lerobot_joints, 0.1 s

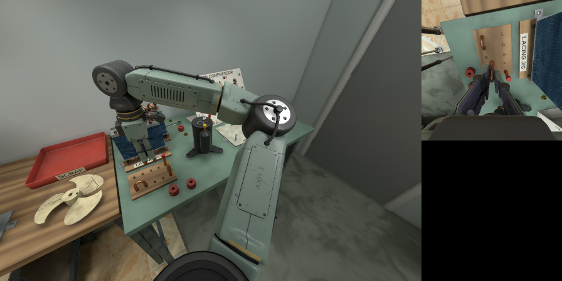R joints 40 113 -70 109 118 -100 -28, 614 151 144, 0 0 -100, 97 25 0, 9. Torso joints 593. Base. Head -9 39. Camera 240 -13 483, 77 -12 -63, -15 -99 0
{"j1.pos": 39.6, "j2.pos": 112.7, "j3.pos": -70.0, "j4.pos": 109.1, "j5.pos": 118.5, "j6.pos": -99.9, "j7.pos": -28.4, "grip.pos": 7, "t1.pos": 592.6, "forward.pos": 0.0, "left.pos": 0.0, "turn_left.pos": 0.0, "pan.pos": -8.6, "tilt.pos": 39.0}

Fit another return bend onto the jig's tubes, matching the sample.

{"j1.pos": 34.6, "j2.pos": 117.3, "j3.pos": -70.4, "j4.pos": 98.5, "j5.pos": 120.9, "j6.pos": -103.1, "j7.pos": -23.1, "grip.pos": 5, "t1.pos": 593.3, "forward.pos": 0.0, "left.pos": 0.0, "turn_left.pos": 0.0, "pan.pos": -8.6, "tilt.pos": 39.0}
